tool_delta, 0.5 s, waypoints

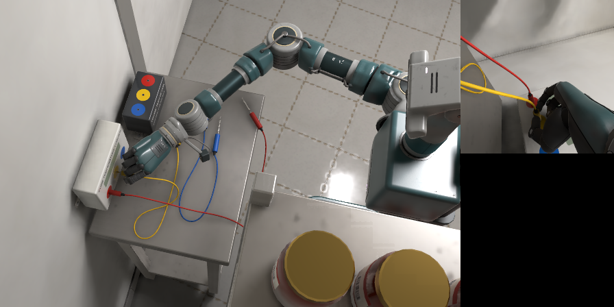R -229 1114 437, -79 57 -23, -18 -58 -80, 2, tips 18 34 106, 20 57 108, 6 45 63, -10 43 56, -22 42 51. Base. Camera 1211, 3 91 41, 100 -3 0

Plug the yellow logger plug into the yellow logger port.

R497501503500500500498t501506497i501492495m500499500r500500500l500500500 B500500500
